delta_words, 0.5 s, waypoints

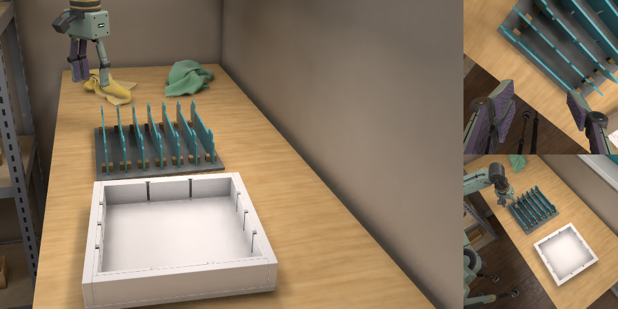R -308 334 1036, 0 100 0, 85 0 -52, 63. Camera 1379, 2 45 89, 100 -4 0

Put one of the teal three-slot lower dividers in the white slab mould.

R right 65 down 36 away 15 ccw 35 close 39
